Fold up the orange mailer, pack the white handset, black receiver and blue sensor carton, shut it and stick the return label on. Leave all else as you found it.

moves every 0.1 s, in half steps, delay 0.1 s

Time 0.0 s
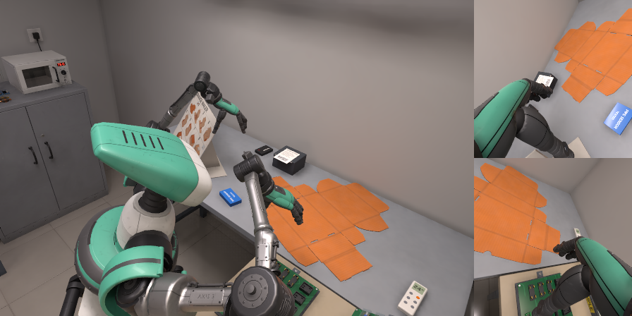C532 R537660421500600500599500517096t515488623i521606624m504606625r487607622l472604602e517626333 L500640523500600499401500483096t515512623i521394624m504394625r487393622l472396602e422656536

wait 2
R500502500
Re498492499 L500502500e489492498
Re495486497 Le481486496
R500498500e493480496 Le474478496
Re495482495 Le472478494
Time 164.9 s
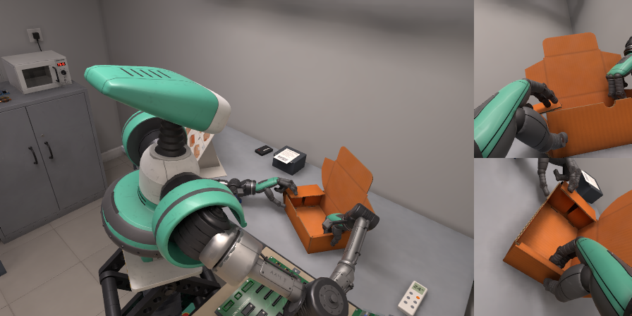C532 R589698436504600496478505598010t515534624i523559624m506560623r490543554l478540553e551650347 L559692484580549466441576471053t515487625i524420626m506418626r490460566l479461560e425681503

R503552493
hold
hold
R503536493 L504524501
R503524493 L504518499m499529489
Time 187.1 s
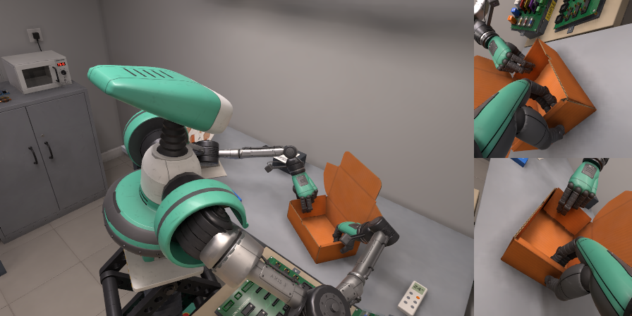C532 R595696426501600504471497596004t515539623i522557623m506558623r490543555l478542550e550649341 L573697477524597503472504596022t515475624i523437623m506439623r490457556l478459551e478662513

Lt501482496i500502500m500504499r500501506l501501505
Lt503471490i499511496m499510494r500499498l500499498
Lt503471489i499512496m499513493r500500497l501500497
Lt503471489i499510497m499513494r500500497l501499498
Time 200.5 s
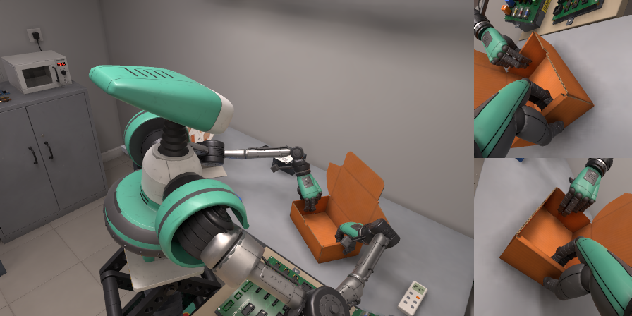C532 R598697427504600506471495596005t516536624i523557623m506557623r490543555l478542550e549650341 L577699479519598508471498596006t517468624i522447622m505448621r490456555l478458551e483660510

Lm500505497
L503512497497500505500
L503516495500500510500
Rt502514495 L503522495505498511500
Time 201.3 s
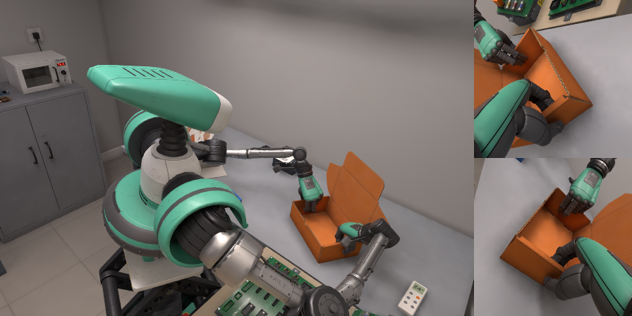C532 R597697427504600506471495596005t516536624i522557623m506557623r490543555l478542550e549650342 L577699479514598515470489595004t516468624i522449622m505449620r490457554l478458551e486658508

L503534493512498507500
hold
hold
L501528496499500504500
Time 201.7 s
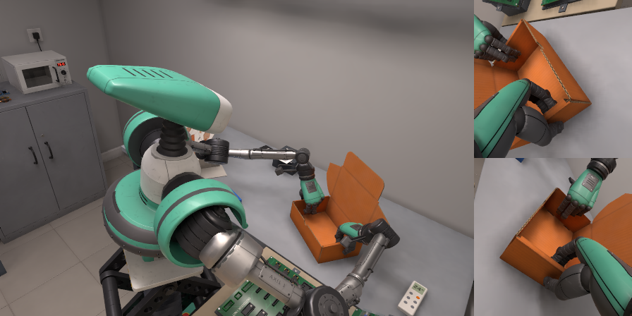C532 R597697427504600506471495596005t516536624i522557623m506557623r490543555l478542550e549650342 L577700479511596525469480593004t516468623i522449621m505449620r490457554l478458551e488656507

hold
hold
L501526496
R501504504t503522491i499494497m499493497l501500501 L502518500497500503500
R503502503499500504500t504527488i499491496m499491495 L500508502495498503500
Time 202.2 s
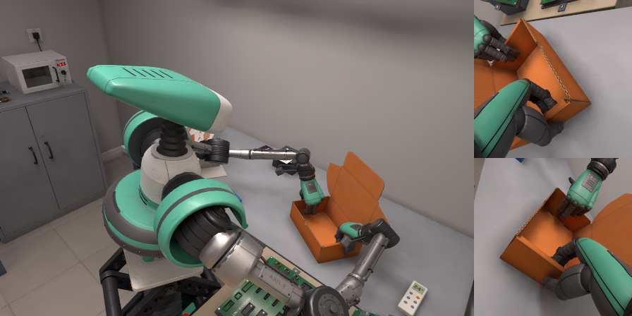C532 R597697427504600506471495596005t516536624i522557623m506557623r490543555l478542550e549650342 L577701479511596525469479593004t516468623i522449621m505449620r490457554l478458551e488656507

R505502505499494504500t504528487i499490496m499490495 L494508501496492501500
R509502510500488502500 L485508499496486501500
R507502513500484502500 L477510499497484503500
R505502513500484502500 L475510498497484503500
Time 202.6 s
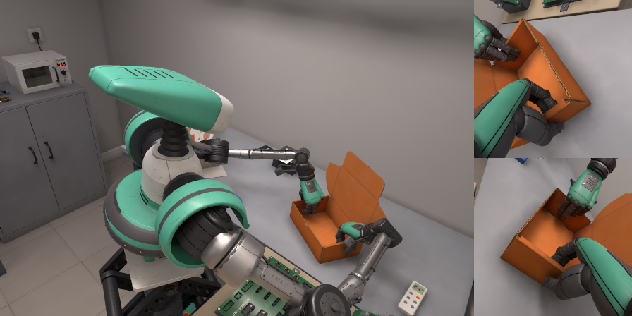C532 R599697427503600506468495595004t516537624i523556623m506556623r490543555l478542551e550650343 L576700479510596525466479592004t516468623i522448621m505449621r490456555l478458551e487657508

R505502513500486502500 L479510497496484501500
R505502511500488502500i498490496 L483510496496486501500
R504502509499492502500 L487510499497488503500
R502504508499494502500 L489510498497492503500t502480493m500503498
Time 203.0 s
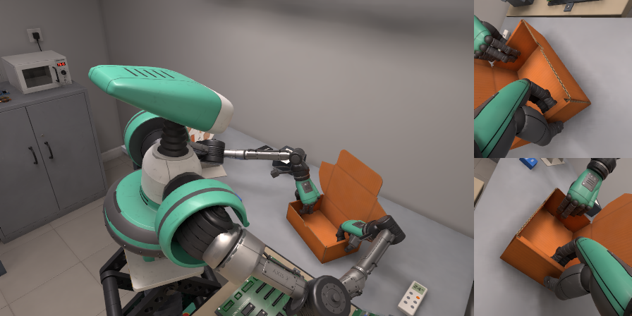C532 R600697429503600507458495591004t516537624i523556623m506556623r490543555l478542551e552650349 L572700478507596526457480588004t516468623i522448621m505449621r490456555l478458551e483659510

Lt501493498i500501500m500501500
L494510499496496501500t500501500i500499500m500499500
Lt500501500i500498500
Lt500501500i500498500m500498500
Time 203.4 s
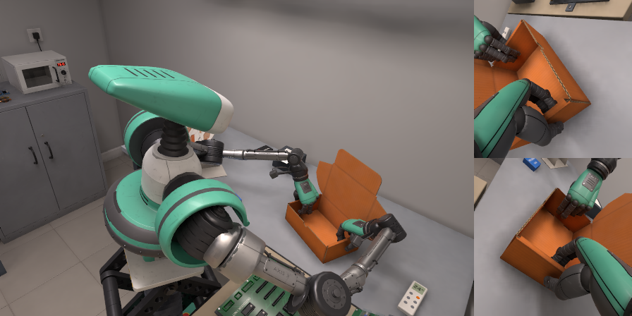C532 R600697430502600507456495589004t516537624i522556623m506556623r490543555l478542551e553650351 L571700478506597526454480587006t516469624i522448622m505448621r490456555l478458551e482659511

Lt501501499i500497500m500497500
Lt501501499i500497500m500497500
L499506504500500500500t501501499i500497500m500497500
hold
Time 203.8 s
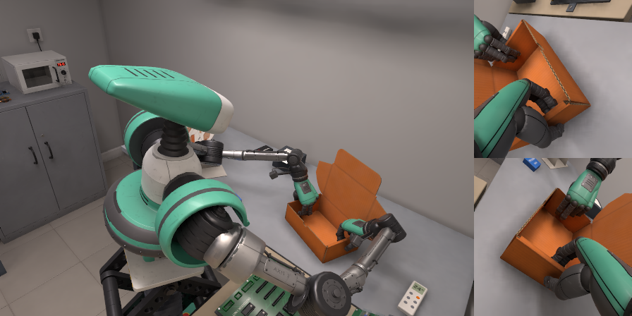C532 R600697430502600507455495589004t516537624i522556623m506556623r490543555l478542551e553650351 L571701478505597525454480587013t515472623i522445621m505445621r490456555l478458551e482660511

hold
Lt500497501i501492504m501494504r500504510l501503508
Lt500490499i501495503m501497503r500503508l501503506
L499502502498500500500t501483497i500500501m501502501r500502504l501501503
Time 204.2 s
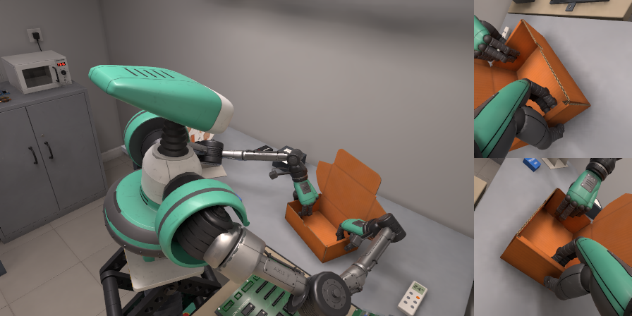C532 R600697430502600507455495589004t516537624i522556623m506556623r490543555l478542551e553650351 L571701478506597525454480587016t516473623i523441622m505442622r490457557l478459552e482660511

Rt503527488m500490495 L499496504492500502500t501486497m500506498r500499497l501499498
L499488506486500501500t501490498m500505499r500499497
L500482508482498500500t501494499i500500501m500501500l501499498
L498478509479498499500t501495499i501498501m500499501r500499497l500499498
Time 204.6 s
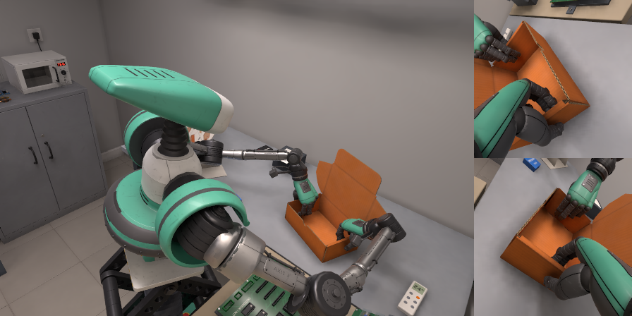C532 R600697431502600507455495589004t516538624i522557623m507556623r490543555l478542551e553650351 L571700478505598521455483588014t515470624i523441624m506443623r490457561l479460555e482660511

L498482509477498497500t501495499i501497501r500500498
L498484511474498494500t502495499i501497500m500499500r500502499l500500499
Rt502525489i499487495m498488494 L498488511476498493500t502494499m500499500r500503500l500501501
L499488513478496495500t502494499r500504501l500501502
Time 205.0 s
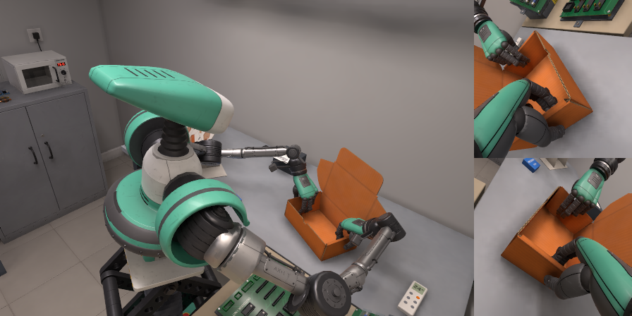C532 R600697431502600507455494589004t516539623i522558624m507558623r490543555l478542551e553650351 L570697478506600508455496589022t515476625i524438625m506440625r489455561l478459553e480661512

L498492511483496496500t501493499i500499501l501501503
L498492509485496497500t501490498m500503499r501503500
Lt501482496i499505499m499508497
Lt502476492i498511497m499512495r500500498l500500499
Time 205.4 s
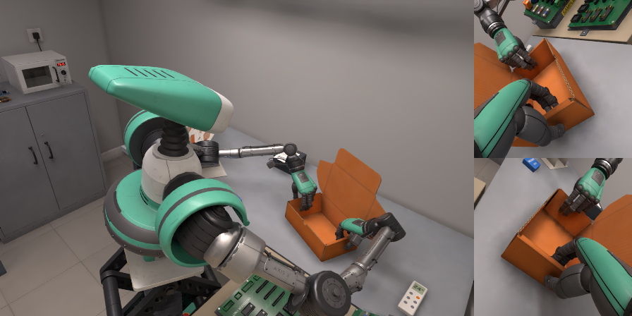C532 R600697431502600507455495589004t516538624i524557624m506557623r490543555l478542551e553650351 L570695479508600497454507588020t516472625i524436625m506437625r490458563l479460556e478662512

Lt502471488i498514495m499515493r500500497l500500498
L502500500
Lt502473489i499509497m500512495r500499497l501499498
R500504498 Lt502474489l500499498
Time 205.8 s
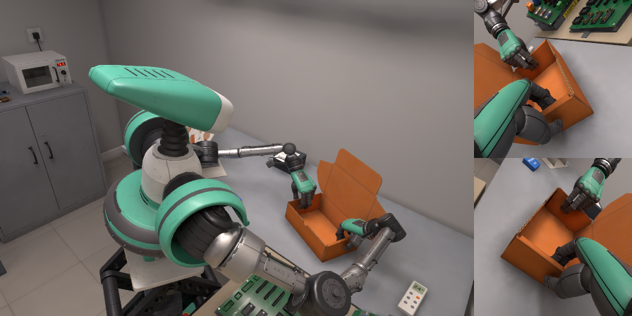C532 R600697431502600507456495590004t516538624i524557624m506557623r490543555l478542551e553650351 L570695479508600496454508588007t516465623i523443623m506443624r490458560l479460555e477662513

Lr500499497l500499498
Ll500499498
Lt501476489i498509496m498512494r500500498
hold
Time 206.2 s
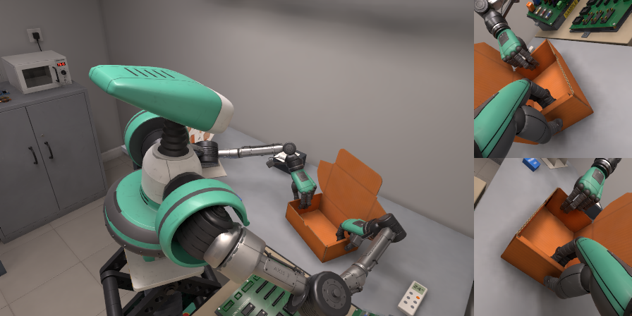C532 R600697430502600507456495590004t516538624i524557624m506557623r490543555l478542551e553650351 L570695479508600495453508588006t517464623i523443624m507443624r490457558l478459552e477662513

hold
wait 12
L501502498
L503506497
L503508495
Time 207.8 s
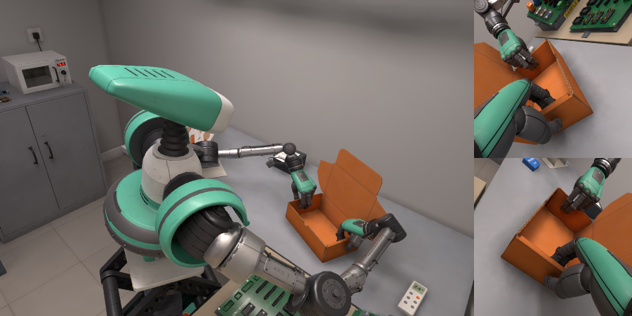C532 R600697430502600507456495590004t516538624i524557624m506556623r490543555l478542551e553650351 L570696479508600495453508588006t516464623i522444624m505443624r490457557l479459551e477662513

L503508495
L503510495
L503514495
L503520493
